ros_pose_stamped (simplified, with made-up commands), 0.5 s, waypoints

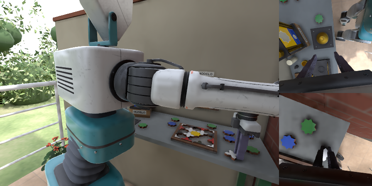R 473 -389 17, 0 0 -100, -88 -48 0, 15. L 298 267 190, 0 0 -100, -95 -30 0, 70. Base. Camera -179 -454 390, 67 71 -22, 73 -69 2
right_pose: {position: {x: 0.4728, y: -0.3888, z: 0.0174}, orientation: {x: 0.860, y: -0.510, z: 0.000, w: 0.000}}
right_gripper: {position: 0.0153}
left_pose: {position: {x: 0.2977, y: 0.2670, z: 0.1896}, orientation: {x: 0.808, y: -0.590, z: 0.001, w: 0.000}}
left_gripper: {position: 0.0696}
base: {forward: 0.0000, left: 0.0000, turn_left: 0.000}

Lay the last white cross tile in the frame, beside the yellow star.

right_pose: {position: {x: 0.4773, y: -0.3401, z: 0.0513}, orientation: {x: 0.860, y: -0.511, z: 0.000, w: -0.003}}
right_gripper: {position: 0.0003}
left_pose: {position: {x: 0.2976, y: 0.2670, z: 0.1896}, orientation: {x: 0.808, y: -0.590, z: 0.000, w: 0.001}}
